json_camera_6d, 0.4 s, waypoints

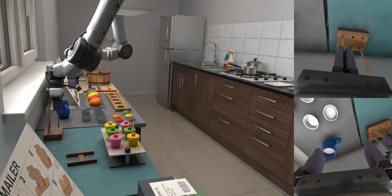R -402 -64 1349, -1 100 9, 13 9 -99, 94. L -433 47 1196, -4 97 24, 20 24 -95, 5. Base. Camera 1262, 4 -97 -24
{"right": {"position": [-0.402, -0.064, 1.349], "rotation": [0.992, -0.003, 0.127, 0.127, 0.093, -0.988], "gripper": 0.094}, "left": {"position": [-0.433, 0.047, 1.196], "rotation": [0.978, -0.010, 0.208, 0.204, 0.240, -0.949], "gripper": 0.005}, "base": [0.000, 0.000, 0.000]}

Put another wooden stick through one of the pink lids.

{"right": {"position": [-0.402, -0.065, 1.349], "rotation": [0.992, -0.003, 0.127, 0.127, 0.093, -0.988], "gripper": 0.094}, "left": {"position": [-0.429, 0.011, 1.184], "rotation": [0.978, -0.009, 0.208, 0.204, 0.240, -0.949], "gripper": 0.000}, "base": [0.000, 0.000, 0.000]}
